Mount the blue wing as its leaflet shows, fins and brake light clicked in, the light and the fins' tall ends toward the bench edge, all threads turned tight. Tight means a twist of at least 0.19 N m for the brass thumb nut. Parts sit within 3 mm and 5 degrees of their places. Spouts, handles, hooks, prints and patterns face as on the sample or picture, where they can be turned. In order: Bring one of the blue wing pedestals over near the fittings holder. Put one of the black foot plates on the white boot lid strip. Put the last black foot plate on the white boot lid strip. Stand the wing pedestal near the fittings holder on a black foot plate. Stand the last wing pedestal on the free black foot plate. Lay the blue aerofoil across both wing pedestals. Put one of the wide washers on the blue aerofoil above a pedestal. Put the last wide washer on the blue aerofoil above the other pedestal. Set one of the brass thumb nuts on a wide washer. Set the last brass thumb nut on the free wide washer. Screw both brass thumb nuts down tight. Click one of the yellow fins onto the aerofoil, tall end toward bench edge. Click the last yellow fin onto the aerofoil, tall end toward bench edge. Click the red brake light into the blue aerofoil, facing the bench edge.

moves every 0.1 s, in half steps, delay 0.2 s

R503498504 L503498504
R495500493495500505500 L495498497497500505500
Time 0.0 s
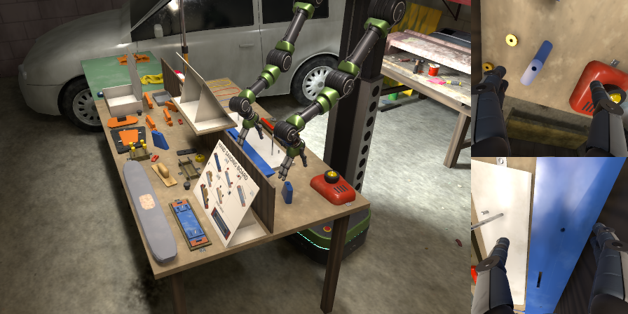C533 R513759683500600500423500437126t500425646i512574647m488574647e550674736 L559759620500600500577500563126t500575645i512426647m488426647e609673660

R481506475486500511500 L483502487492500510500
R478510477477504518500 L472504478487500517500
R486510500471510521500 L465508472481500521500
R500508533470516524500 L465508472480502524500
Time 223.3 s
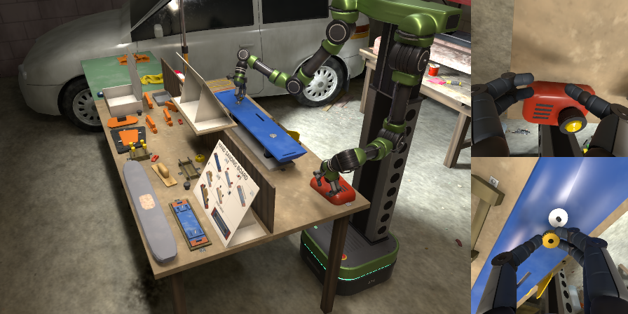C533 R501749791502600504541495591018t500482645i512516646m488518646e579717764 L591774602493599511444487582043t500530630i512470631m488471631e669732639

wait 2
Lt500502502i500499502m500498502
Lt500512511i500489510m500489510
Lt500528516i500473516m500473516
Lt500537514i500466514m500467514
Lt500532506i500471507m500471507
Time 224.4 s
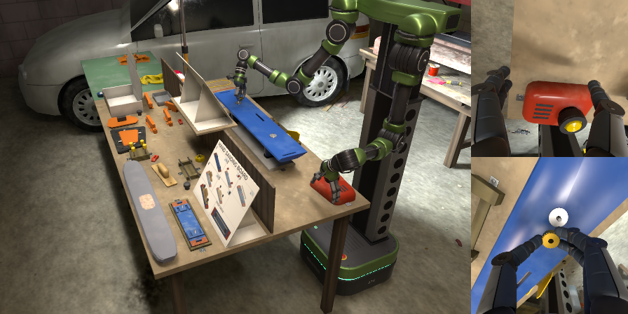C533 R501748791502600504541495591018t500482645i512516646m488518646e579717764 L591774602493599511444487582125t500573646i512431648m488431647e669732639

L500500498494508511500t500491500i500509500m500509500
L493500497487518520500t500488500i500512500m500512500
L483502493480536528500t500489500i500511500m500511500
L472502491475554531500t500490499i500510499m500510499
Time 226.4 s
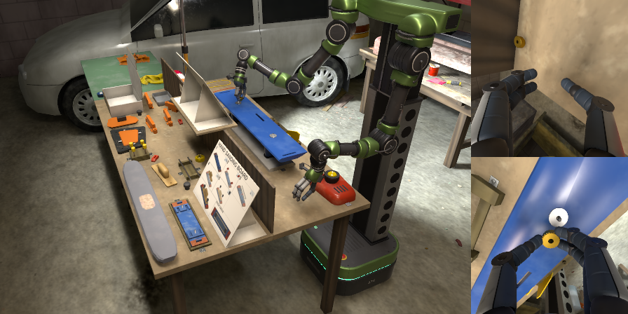C533 R501748791502600504541495591018t500482645i512516646m488518646e579717764 L564777594452584474569554548036t500526645i512473647m488474646e658731634

L455502485464562470500t500499500i500501500m500501500
L457502485468562467500t500496499i500503499m500504499
L457502485473564462500t500502501i500500501m500500501
L457502485477564459500
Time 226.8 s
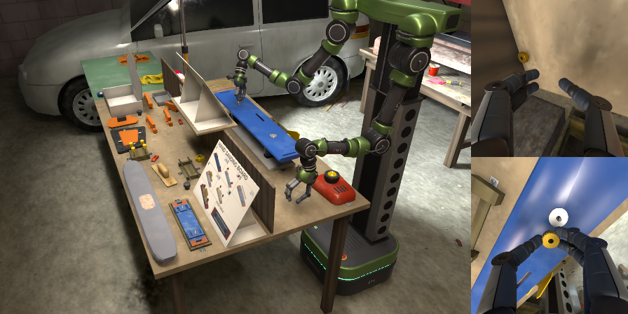C533 R501748791502600504541495591018t500482645i512516646m488518646e579717764 L556777591455585472587549509030t500523645i512476646m488476646e650730632

L455502485482566456500
L455502485486568456500t500501500
L455500485490572455500
L455500484494574456500
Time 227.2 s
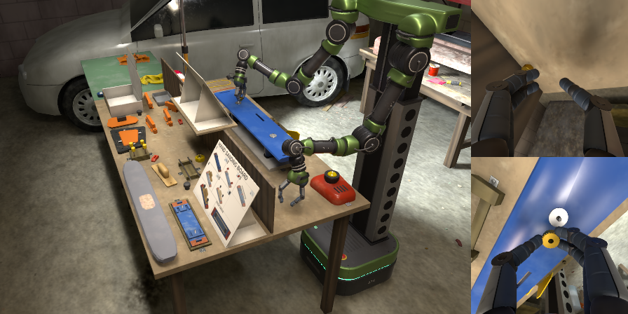C533 R501748791502600504541495591018t500482645i512516646m488518646e579717764 L549778589465590475592528472032t500525646i512476647m488476647e638726630

L455500484501576457500
L454500482503578459500
L452502482504580467500
Rt500509497m500490497 L452502482504584475500
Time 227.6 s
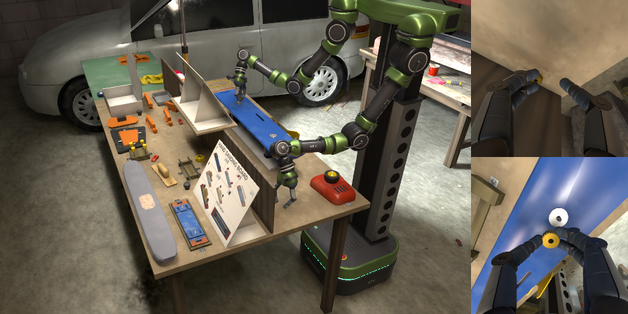C533 R501748791502600504541495591018t500482645i512516646m488518646e579717764 L541779587480597484576506436032t500525646i512476647m488476647e625721628

L452504482504586487500
L456510483503582495500
L467524485502564502500
L480538491500542502500
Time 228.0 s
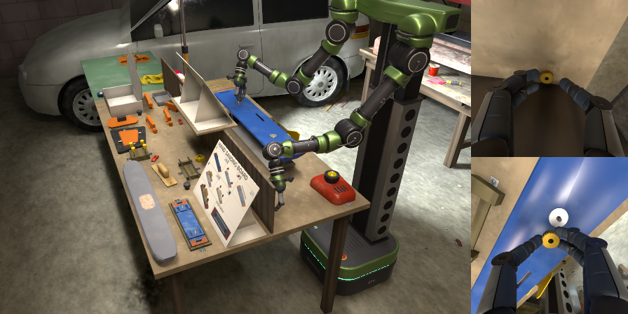C533 R501748791502600504541495591018t500482645i512516646m488518646e579717764 L533780584488599494540499408032t500525646i512476647m488476647e617716625

L491534495500522502500
hold
hold
hold
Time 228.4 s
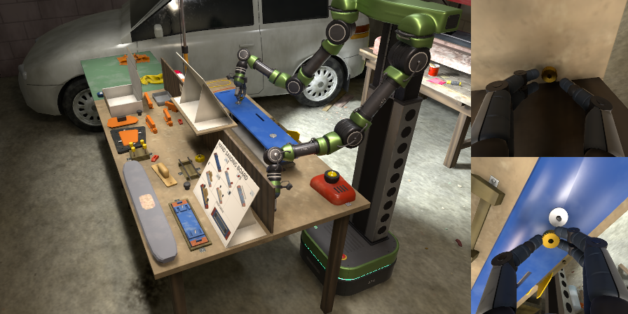C533 R501748791502600504541495591018t500482645i512516646m488518646e579717764 L530785583487599498517500401032t500525646i512476647m488476647e616715624

hold
hold
L504508497500500502500
L503518495
L503526495
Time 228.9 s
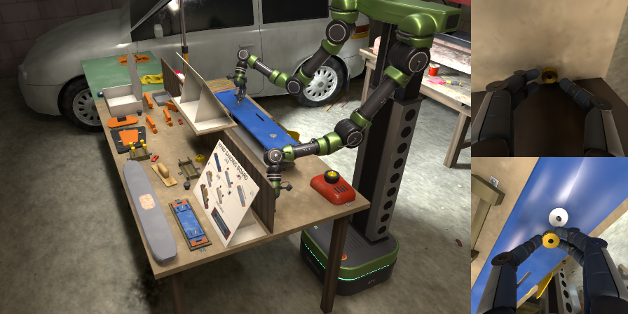C533 R501748791502600504541495591018t500482645i512516646m488518646e579717764 L529785583487599498516500401032t500525646i512476647m488476647e617715624

L504526497
L504518499
hold
hold
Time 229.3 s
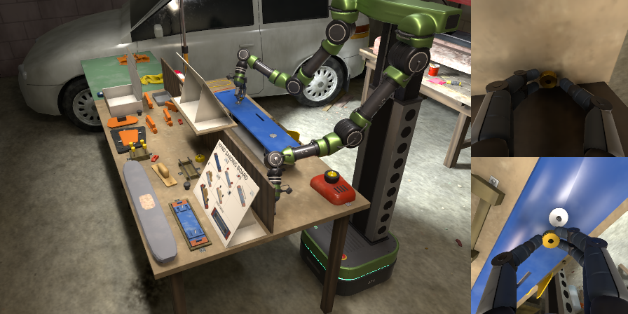C533 R501748791502600504541495591018t500482645i512516646m488518646e579717764 L530789583486599498516500401032t500525646i512476647m488476647e616715624

hold
Lt500496500i500505500m500505500
Lt500495500i500506500m500506500
Lt500495500i500506500
Lt500495500i500506500m500506500
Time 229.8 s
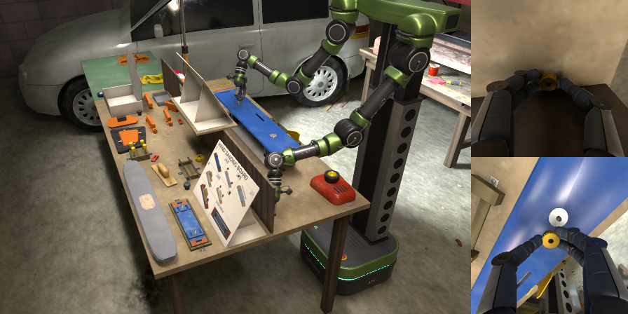C533 R501748791502600504541495591018t500482645i512516646m488518646e579717764 L530790583486599498516500401028t500523646i512478647m488478647e616715624

Lt500495500i500506500m500506500
Lt500499500i500506500m500501500
Lt500497499i500503499m500503499
Lt500493497i500505497m500506497
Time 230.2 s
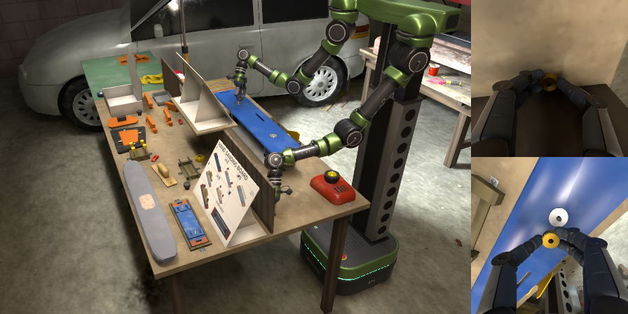C533 R501748791502600504541495591018t500482645i512516646m488518646e579717764 L530790583486599498516500401019t500519646i512483648m488483648e616715624

Lt500489496i500506497m500508497
Lt500491497i500505498m500506498
Li500506498m500507498
L502490500
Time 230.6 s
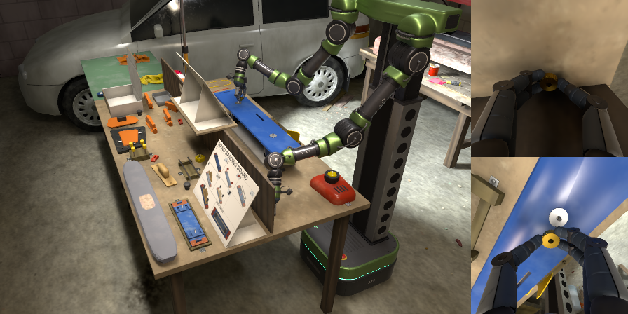C533 R501748791502600504541495591018t500482645i512516646m488518646e579717764 L530790583486599498516500401018t500518645i512484647m488483647e616715624

L502484500
L502476500
L502474500t500491497
L504480499i500507498
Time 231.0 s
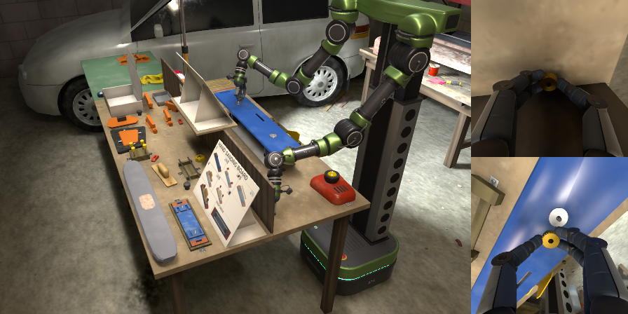C533 R501748791502600504541495591018t500482645i512516646m488518646e579717764 L530789583486599498516500401018t500518645i512484647m488483647e616715624

Lt500490496i500508497m500509497
Lt500489496
Lm500510497
Li500509497
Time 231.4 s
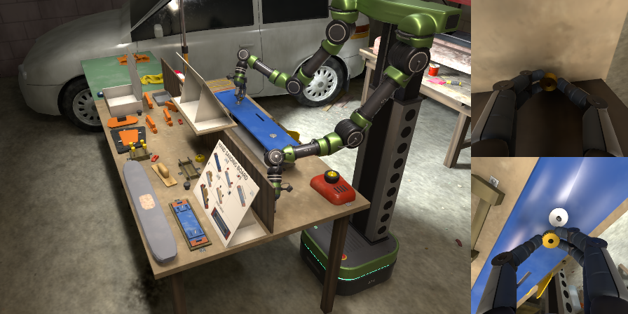C533 R501748791502600504541495591018t500482645i512516646m488518646e579717764 L530786583486599498516500401017t500518645i512484647m488483647e617715624

hold
L501486508498502502500
L504468522498504502500
L505442542500508500500
L507416562500510500500
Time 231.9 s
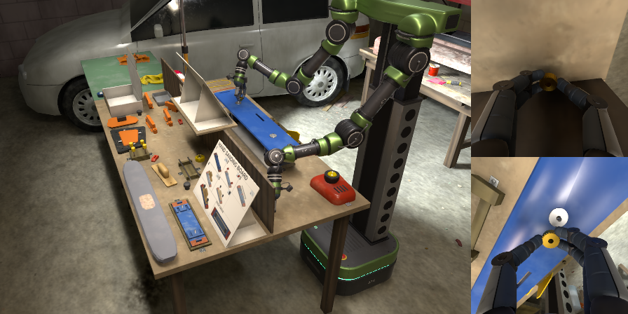C533 R501748791502600504541495591018t500482645i512516646m488518646e579717764 L530785583486599498516500401017t500518645i512484647m488483647e617716624

L507396578502512500500
L509386588502512500500
L510384596502514500500
L512388602502514500500
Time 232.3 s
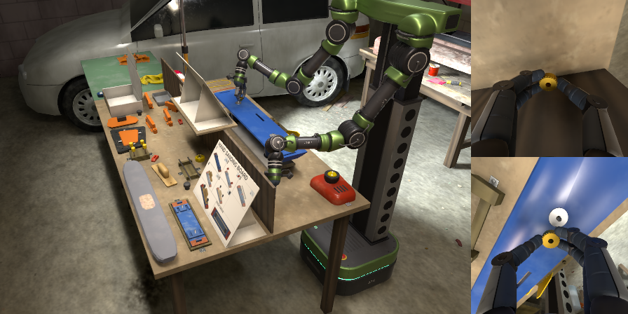C533 R501748791502600504541495591018t500482645i512516646m488518646e579717764 L530772593485599498511500401017t500518645i512484647m488483647e621719628

L511400612502516500500
L511418622502518500500
L511438634502520500500
L512460642502522500500
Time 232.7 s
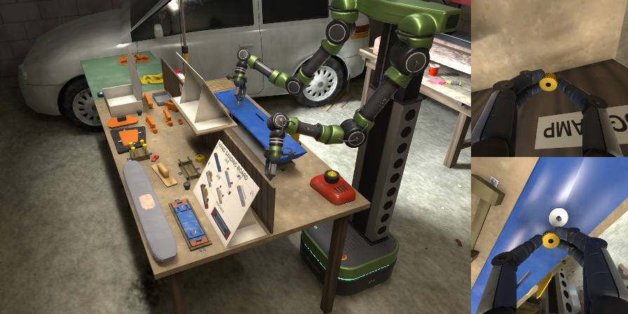C533 R501748791502600504541495591018t500482645i512516646m488518646e579717764 L532755610485599500503500400017t500518645i512484647m488483647e623720634

L513478646502522500500
L515490648502522500500
L516496650502522498500
Ri500494499m500489496 L514498650502522500500
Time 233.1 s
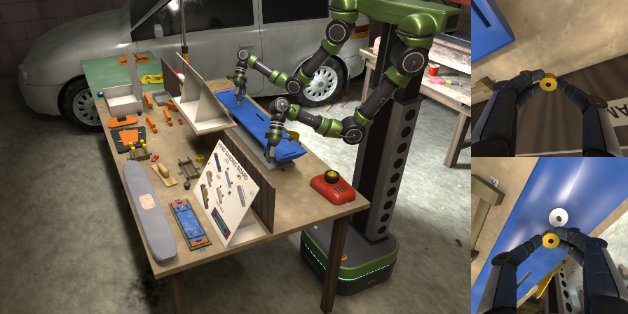C533 R501748791502600504541495591018t500482645i512516646m488518646e579717764 L533749633486599502491501400017t500518645i512484647m488483647e624721641

L514498650504522499500
L514498650504522499500
L514498650502522500500
L514498650502522500500
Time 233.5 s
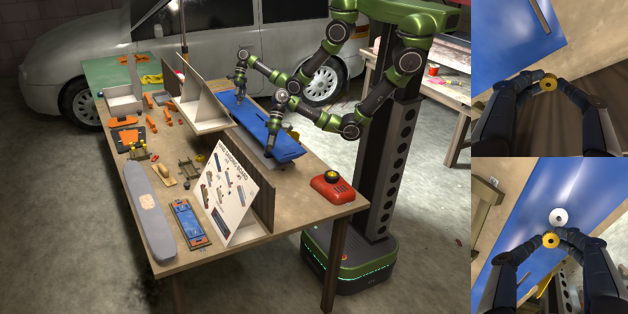C533 R501748791502600504541495591018t500482645i512516647m488518646e579717764 L535749657486599504479502402017t500518645i512484647m488483647e626721649

L513498648502522500500
L515498646502522500500
L512498630502520500500
L511498608502516500500
